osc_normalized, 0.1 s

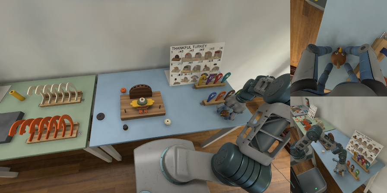R 319 -435 29, -1 0 -100, 93 -36 -1, 61, tips 0 -40 158, 40 0 157, 0 40 158, -40 0 158. Base. Head -7 54. Camera 13 153 742, 58 -8 -81, -13 -99 0

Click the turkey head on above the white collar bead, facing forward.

[0.000, 0.000, 0.000, 0.000, 0.000, 0.000, 0.38, 0.000, 0.000, 0.000, 0.000, 0.000, 0.000, 0.000, 0.000, 0.000, 0.000, 0.000, 0.000, 0.000, 0.000, 0.000, 0.000, 0.000]
